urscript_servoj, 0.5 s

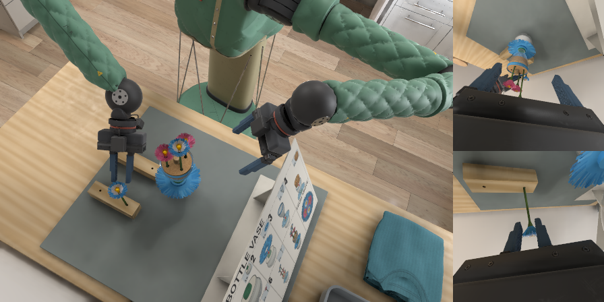R joints 118 13 -121 107 50 -43 92, 798 187 1001, 66 39 -64, -50 86 0, 26. L joints 137 87 -117 124 109 -70 -11, 613 421 1129, 38 -43 -82, 76 65 0, 100. Torso joints 586. Base. Camera 976 545 1807, -44 -20 -88, -55 83 9
servoj([2.0575, 0.2264, -2.1058, 1.8758, 0.8780, -0.7511, 1.5996]) # right
rq_move(195) # right
servoj([2.3832, 1.5102, -2.0399, 2.1724, 1.9049, -1.2197, -0.1869]) # left
rq_move(23) # left
set_torso([0.586])
set_base([0.000, 0.000, 0.0000])

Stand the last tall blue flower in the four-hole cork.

servoj([2.0412, 0.2134, -2.1069, 1.8482, 0.8771, -0.7437, 1.5909]) # right
servoj([2.3822, 1.5092, -2.0406, 2.1708, 1.9053, -1.2189, -0.1881]) # left
set_base([0.000, 0.000, 0.0002])
